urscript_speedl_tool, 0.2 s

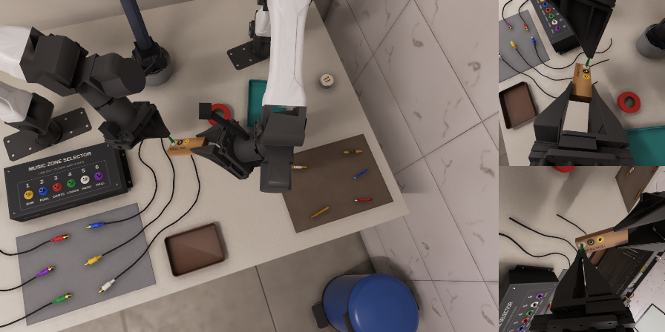R -133 691 296, 47 80 -36, 78 -57 -25, 4. L -60 676 266, -71 70 8, 28 19 94, 33. Camera 811, 7 95 31, 100 -7 0

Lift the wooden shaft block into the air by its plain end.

speedl(in_tool([-0.007, 0.003, -0.012, 0.02, 0.01, 0.75]), a=5) # right
rq_move(255) # right
speedl(in_tool([0.009, -0.004, -0.002, 0.02, 0.05, 0.00]), a=5) # left
rq_move(158) # left
